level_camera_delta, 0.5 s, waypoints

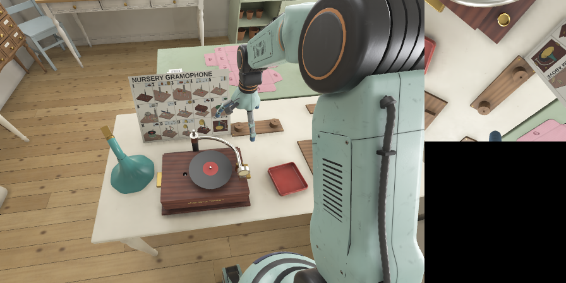R 112 554 502, 1 100 1, -29 0 96, 142, tips 0 -94 139, 81 47 139, -80 46 140. Base. Head -8 54. Camera 759, 0 81 59, 100 0 0

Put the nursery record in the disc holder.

R420475389499474501500t500501500i500499500m499501499 B500500500 E499500
